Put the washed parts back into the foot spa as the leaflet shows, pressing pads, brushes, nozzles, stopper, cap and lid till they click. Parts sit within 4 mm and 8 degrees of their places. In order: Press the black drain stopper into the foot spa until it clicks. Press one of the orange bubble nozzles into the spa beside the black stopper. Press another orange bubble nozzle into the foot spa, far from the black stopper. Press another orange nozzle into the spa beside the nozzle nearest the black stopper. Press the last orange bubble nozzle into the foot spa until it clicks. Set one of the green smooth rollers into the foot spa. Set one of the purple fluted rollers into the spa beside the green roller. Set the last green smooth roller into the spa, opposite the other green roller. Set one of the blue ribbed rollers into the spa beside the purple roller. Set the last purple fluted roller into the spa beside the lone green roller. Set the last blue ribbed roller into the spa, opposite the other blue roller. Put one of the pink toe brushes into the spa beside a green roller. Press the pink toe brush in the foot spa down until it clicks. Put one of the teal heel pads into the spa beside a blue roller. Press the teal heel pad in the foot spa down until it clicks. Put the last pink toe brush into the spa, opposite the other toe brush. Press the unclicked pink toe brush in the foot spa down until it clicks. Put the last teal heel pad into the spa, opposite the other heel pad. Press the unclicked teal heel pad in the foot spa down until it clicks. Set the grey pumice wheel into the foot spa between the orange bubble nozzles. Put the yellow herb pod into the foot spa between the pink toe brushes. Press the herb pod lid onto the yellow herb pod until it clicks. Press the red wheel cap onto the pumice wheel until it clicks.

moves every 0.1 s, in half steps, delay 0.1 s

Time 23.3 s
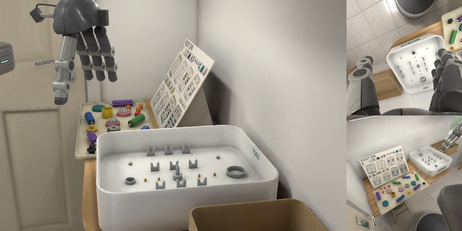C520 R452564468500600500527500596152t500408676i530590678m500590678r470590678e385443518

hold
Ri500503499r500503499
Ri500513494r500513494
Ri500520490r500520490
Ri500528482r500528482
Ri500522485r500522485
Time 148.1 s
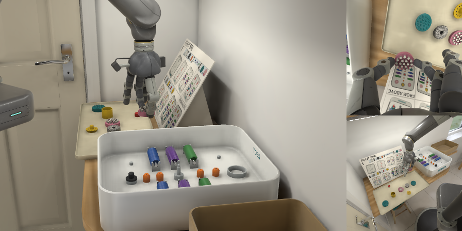C520 R481607555501600498459502591046t500464676i530599675m500533678r470597675e415482508

R546476385497490499500
R546480385497492499500
R546484385496492498500
R548490384496490498500
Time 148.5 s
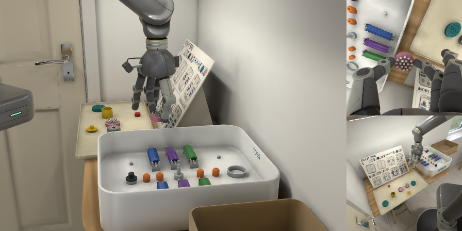C520 R492602529502600497452504588046t500464676i530597676m500533678r470595676e412482498

R552496384497490499500
R560508388497490499500
R566518396498490497500
R573528404498492497500
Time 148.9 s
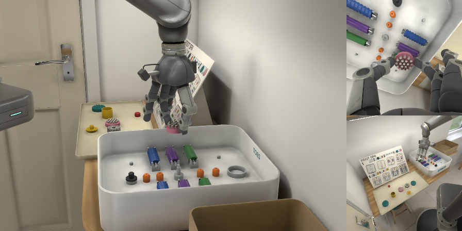C520 R504601503503600495445505584046t500464676i530597676m500533678r470595676e416487489

R578536408497494499500
R584538413497494499500
R587536418499492498500
R584530425501494497500
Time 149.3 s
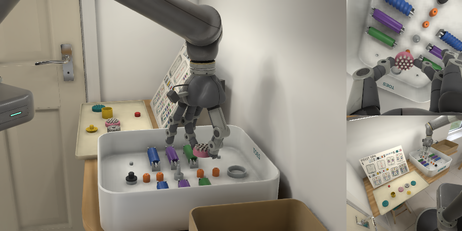C520 R521609482503600495441506580046t500464676i530597676m500533678r470595676e428501481

R577530432499496498500
R559530451498496497500
R536528471
R518516488
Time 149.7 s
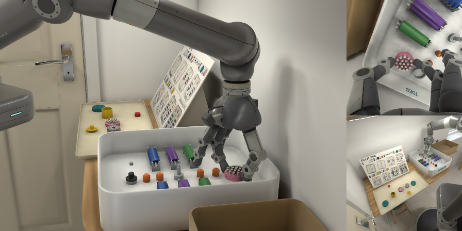C520 R537616467503600495437506578046t500464676i530597676m500533678r470595676e440520478

R506504498
hold
hold
hold
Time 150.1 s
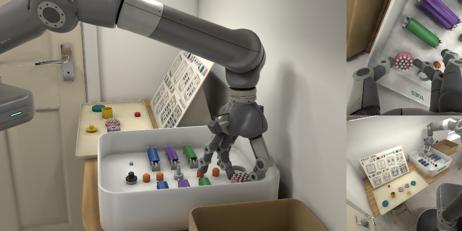C520 R539618466504600495437507577046t500464676i530597676m500533678r470595676e441523478

hold
Ri500508496r500508496
hold
Ri500508496r500508496
Ri500507495r500507496
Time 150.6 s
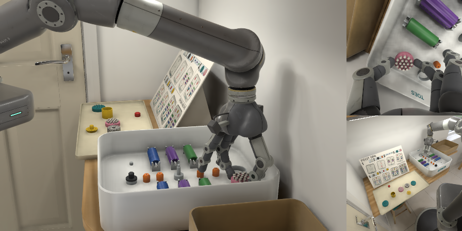C520 R539618466505600495437507577046t500464676i530603673m500533678r470600674e441523478

Ri500507495r500507496
Ri500507495r500507495
R500500500i500507495r500507495
Ri500507495r500507495
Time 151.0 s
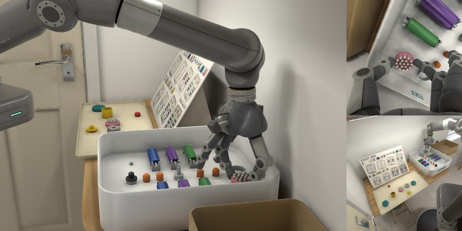C520 R539618466505600495437507577046t500464676i530610668m500533678r470608669e441523478

hold
hold
R499510498500498500500
R499520498
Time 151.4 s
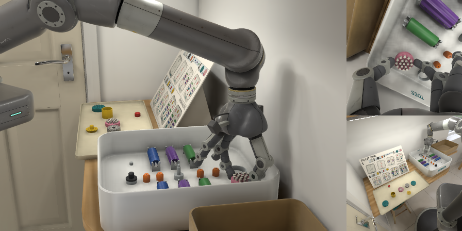C520 R540618466505600495437507577046t500464676i530617663m500533678r470615665e441523477

R499520498
R499516498
R500512500
R500508500
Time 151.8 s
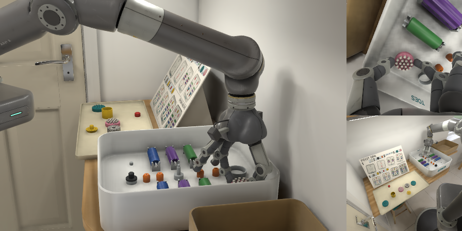C520 R539622465504600495436507577046t500464676i530617663m500533678r470615665e442525477

R500504500
hold
hold
hold
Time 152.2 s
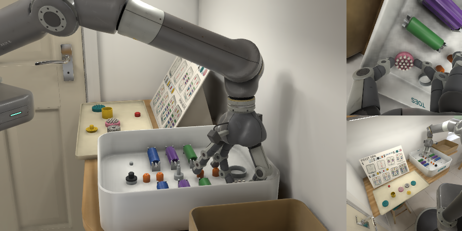C520 R539623465505600495436507577046t500464676i530617663m500533678r470615665e442525477

Rt500509498i500505496m500486497r500505496
Rt500503499i500502499m500495499r500502499
Rt500499500i500499501m500501500r500499501
Rt500498500m500502500r500497502
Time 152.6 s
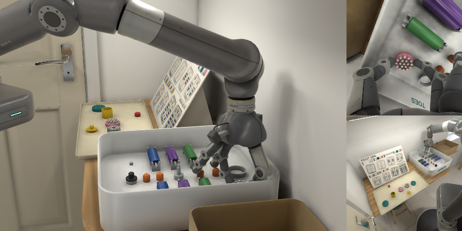C520 R539623465505600495436507577047t500464676i530620661m500534678r470618663e442525477

Rt500497500m500503500
Rt500496500m500504500
Rt500495500i500504497m500504500r500505496
Ri500506495r500508494
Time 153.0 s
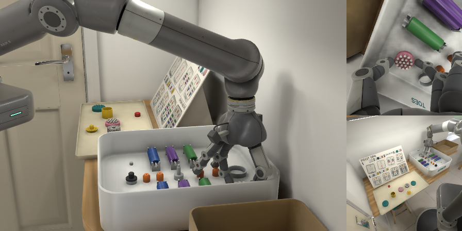C520 R539623465505600495436507577052t500461676i530617664m500537678r470614665e442525477

Ri500506495
Rt500499500i500503497r500506496
R500498500i500503497
R500484500i500503497r500502498
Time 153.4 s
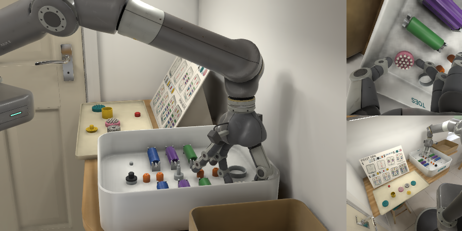C520 R539623465505600495436507577058t500458676i530622659m500540678r470622659e442525477

R498470501501502502500i500504496
R495462511510510508500
R493462519519518514500
R491478523522520514500i500503497
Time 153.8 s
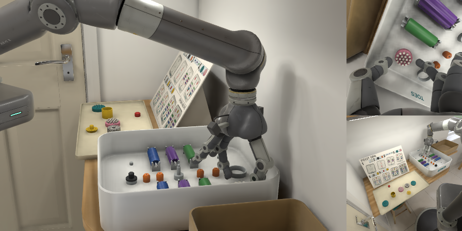C520 R539616467501600500441501580058t500458676i530621660m500540678r470624657e443526478

R489494524522520514500
R488500522524520515500
R490504521523520513500i500503497
R494510513514512507500
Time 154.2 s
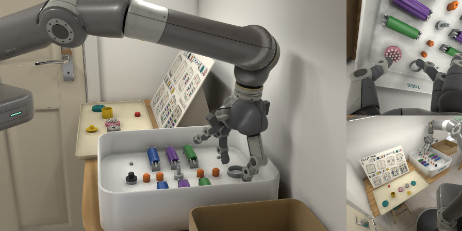C520 R536615473491598518455480587058t500458676i530620661m500540678r470624657e446535478

R496516505
R498518501i500503497
R499518498
R500522500i500503497
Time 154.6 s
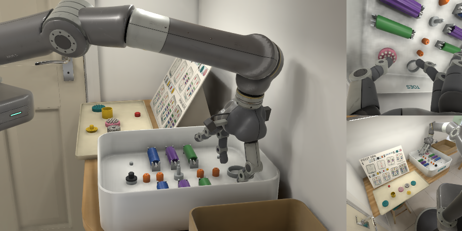C520 R536617474490597522458476588058t500459675i530619662m500540678r470624657e447537477

R498526501i500503497
R498532504t500496502i500503497
R498536504t500494502i500503497
Ri500504496
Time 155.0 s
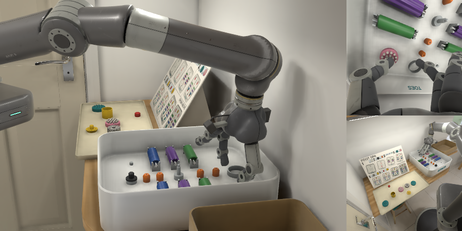C520 R536618473491598520458478588054t500462674i530617664m500540678r470624657e446536477

Rt500491503
Rt500490503i500506495
Rt500488504
R494530506t500484504m500503500
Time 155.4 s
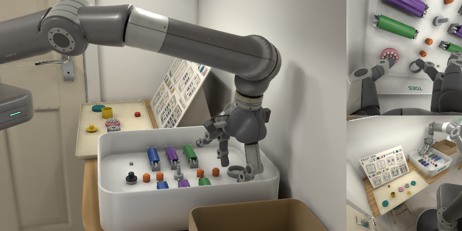C520 R536618473492598519458479588053t500463674i530616665m500540678r470624657e446536477

R494512506t500480503i500505496m500505500
R494494506t500479503i500505496
R487476513505504504500t500480502i500505496
R476460521504508502500t500485501i500505496
